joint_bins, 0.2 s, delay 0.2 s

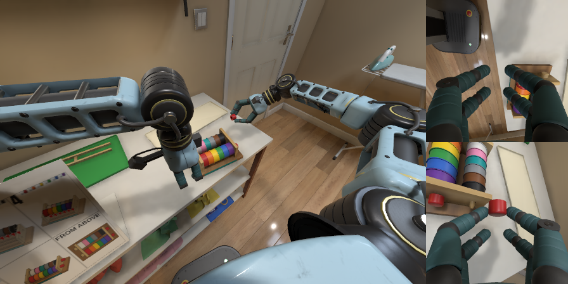R joints 92 75 -98 81 -41 61 153, 548 -346 920, 34 68 -65, 85 7 53, 22, tips 19 -19 131, 19 20 131, -19 18 131, -19 -18 131. L joints 113 10 -90 108 -71 88 102, 331 -48 984, 7 1 -100, 99 9 7, 19, tips 19 18 131, 19 -17 131, -19 -17 131, -19 17 131. Torso joints 612. Base. Camera 126 -35 1311, 62 -28 -74, -41 -91 0

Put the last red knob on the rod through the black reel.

123 124 125 122 128 131 130 45 128 128 128 128 128 128 128 128 128 128 128 128 116 127 118 107 118 123 107 42 128 128 128 128 128 128 128 128 128 128 128 128 128 128 128 128
